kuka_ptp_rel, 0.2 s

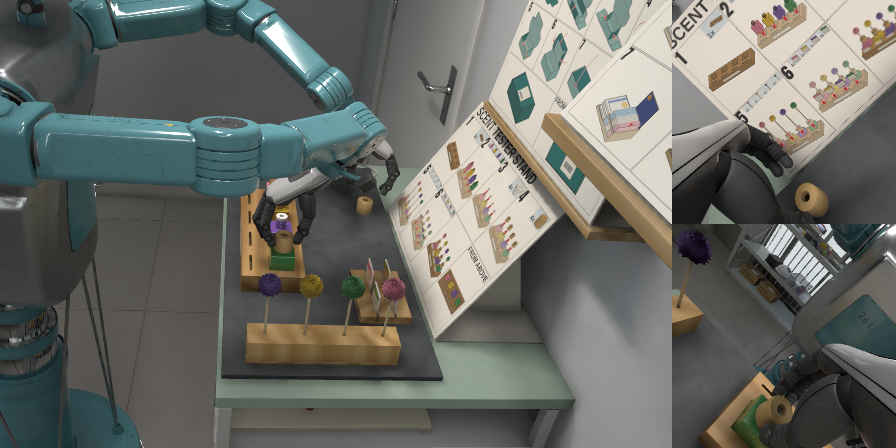R joints 103 11 -101 58 124 -111 -135, 485 -112 98, 0 0 -100, -100 -8 0, 28, tips 15 26 125, 23 69 125, 7 68 126. L joints 113 19 -124 72 77 -45 65, 675 140 70, 0 0 -100, -100 0 0, 51, tips 15 -14 124, 24 -80 125, 7 -80 125. Torso joints 270. Base. Camera 375 -1062 715, 17 84 -52, 98 -12 13

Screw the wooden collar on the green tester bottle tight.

R: PTP_REL {A1 0.16, A2 0.92, A3 -0.15, A4 0.42, A5 1.52, A6 1.43, A7 3.02}
R: GRIP(26.9)
R: SET_thumb({thumb_x 0.0, thumb_y -3.6, thumb_z 0.1})
R: SET_index({index_x 0.0, index_y -2.1, index_z 0.0})
R: SET_middle({middle_x 0.0, middle_y 3.2, middle_z 0.3})
L: PTP_REL {A1 0.06, A2 0.01, A3 0.01, A4 0.04, A5 0.01, A6 -0.04, A7 0.00}
L: GRIP(50.8)
